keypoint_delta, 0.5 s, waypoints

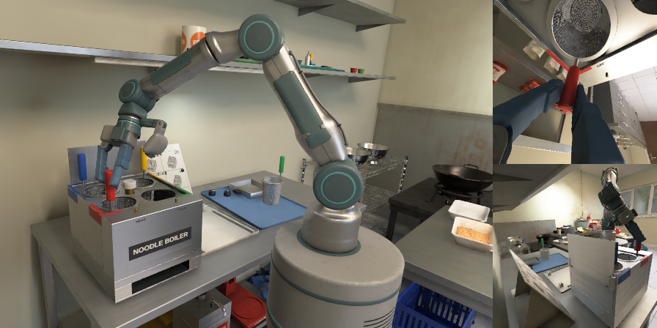R -323 291 792, -10 83 -55, 98 0 -18, 21. Base. Camera 602, 2 27 96, 100 -6 0

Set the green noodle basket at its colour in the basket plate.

R500501499478500504523500496 B500500500
